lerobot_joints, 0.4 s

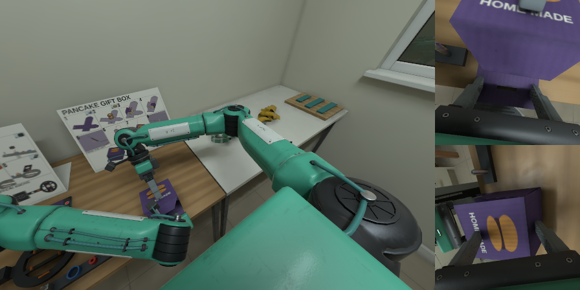R joints 80 19 -88 90 -68 99 -17, 477 -21 81, -54 0 -84, 84 0 -54, 92. L joints 80 7 -110 132 44 -100 -52, 356 -20 17, 51 -1 -86, -1 -100 0, 80. Torso joints 576. Base. Camera 121 -48 572, 59 -42 -69, -58 -82 0
{"right_j1.pos": 79.8, "right_j2.pos": 19.4, "right_j3.pos": -88.0, "right_j4.pos": 90.4, "right_j5.pos": -68.4, "right_j6.pos": 99.2, "right_j7.pos": -16.8, "right_grip.pos": 84, "left_j1.pos": 80.2, "left_j2.pos": 6.5, "left_j3.pos": -110.3, "left_j4.pos": 132.0, "left_j5.pos": 44.3, "left_j6.pos": -100.3, "left_j7.pos": -51.9, "left_grip.pos": 73, "t1.pos": 576.3, "forward.pos": 0.0, "left.pos": 0.0, "turn_left.pos": 0.0}

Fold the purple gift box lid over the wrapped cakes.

{"right_j1.pos": 79.9, "right_j2.pos": 19.4, "right_j3.pos": -87.9, "right_j4.pos": 90.5, "right_j5.pos": -68.3, "right_j6.pos": 99.2, "right_j7.pos": -16.7, "right_grip.pos": 84, "left_j1.pos": 81.2, "left_j2.pos": 7.3, "left_j3.pos": -107.0, "left_j4.pos": 133.1, "left_j5.pos": 51.6, "left_j6.pos": -97.9, "left_j7.pos": -56.8, "left_grip.pos": 37, "t1.pos": 575.6, "forward.pos": 0.0, "left.pos": 0.1, "turn_left.pos": 0.0}
